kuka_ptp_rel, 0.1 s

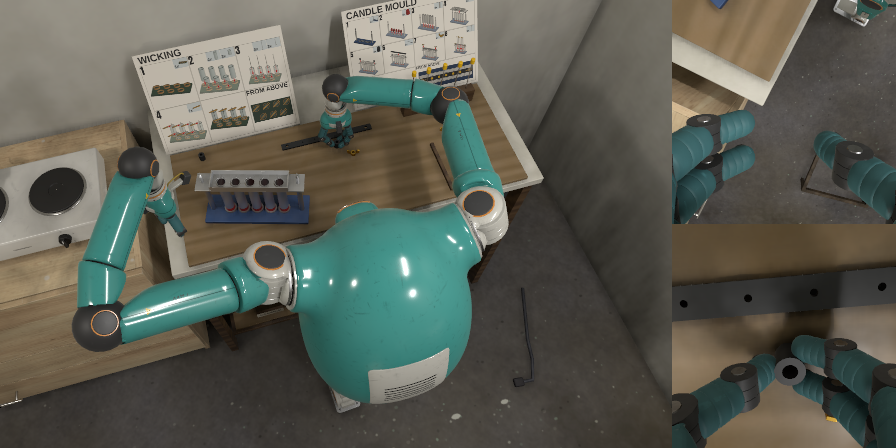R joints 94 34 -77 77 -92 83 -26, 528 -43 894, 1 1 -100, -3 -100 -1, 7, tips 0 -12 146, 12 13 147, -12 12 147. L joints 91 128 -57 128 -57 98 -128, 245 419 1124, 0 0 -100, -91 -42 0, 35, tips 0 27 146, 12 -25 147, -12 -25 146. Torso joints 469. Base. Camera -417 200 2193, 46 -11 -88, -27 -96 -2

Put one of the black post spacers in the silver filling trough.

R: PTP_REL {A1 0.09, A2 0.05, A3 0.05, A4 0.06, A5 0.05, A6 0.08, A7 0.02}
R: GRIP(0.0)
